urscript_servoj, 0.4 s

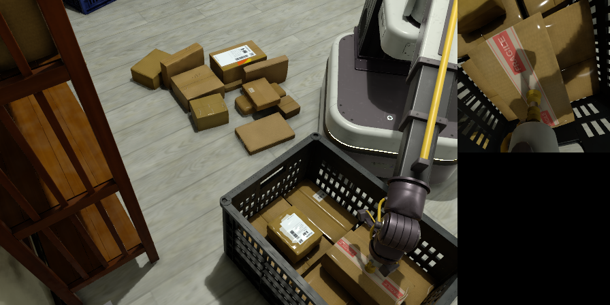R joints 11 73 117 123 0 -73 -51, 725 -127 242, 0 0 -100, -65 76 0, 0. Torso joints 149. Camera 1126 -390 1117, -61 -13 -78, -20 98 -1
servoj([0.1857, 1.2687, 0.117, 0.123, -0.0034, -1.2684, -0.8986])
rq_move(255)
set_torso([0.149])

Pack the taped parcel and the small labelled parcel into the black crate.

servoj([0.1857, 1.2575, 0.118, 0.124, -0.0034, -1.2568, -0.8987])
